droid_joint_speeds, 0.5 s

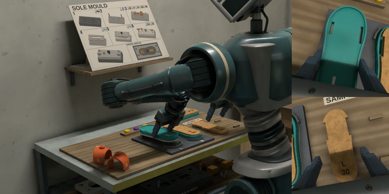R joints 52 58 -76 135 -145 83 76, 391 -201 82, 48 -1 -88, 0 -100 1, 76. L joints 74 29 -101 119 -145 84 99, 433 65 66, 55 0 -84, 1 -100 0, 70. Torso joints 453. Base. Camera -908 1208 661, 76 -60 -25, -63 -77 -4

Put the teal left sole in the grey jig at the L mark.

[-0.01, 0.00, 0.00, -0.01, -0.01, -0.03, 0.00, 0.31, -0.03, -0.03, -0.02, 0.00, -0.05, 0.02, 0.04, 0.45, 0.000, 0.000, 0.000, 0.000]
